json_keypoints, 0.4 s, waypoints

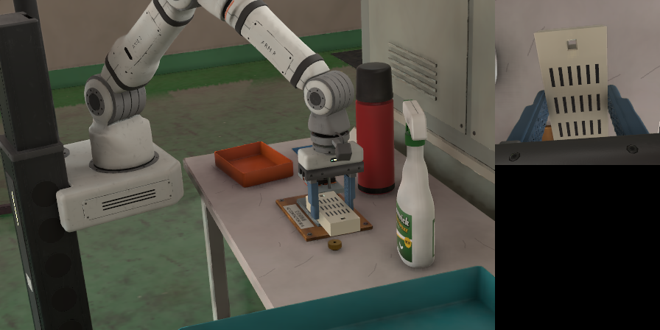R 269 -583 919, -1 1 -100, -98 21 1, 56. Camera -471 -1783 1553, 40 84 -36, 89 -46 -8
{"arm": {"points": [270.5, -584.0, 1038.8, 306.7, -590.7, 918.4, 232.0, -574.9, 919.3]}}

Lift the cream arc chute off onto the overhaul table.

{"arm": {"points": [243.4, -639.0, 963.9, 275.6, -645.6, 843.5, 208.8, -631.4, 844.3]}}
